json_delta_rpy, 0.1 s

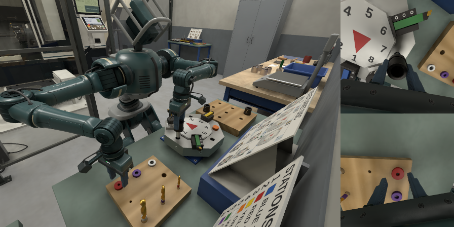R 351 -416 872, 0 0 -100, -99 -13 0, 47. L 386 -112 958, 0 0 -100, 13 -99 0, 40. Base. Camera 687 -593 1350, -51 69 -51, 79 61 4

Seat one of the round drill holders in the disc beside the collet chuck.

{"left": {"position": {"x": 0.1, "y": -0.1, "z": -4.5}, "grip": 0.00}}
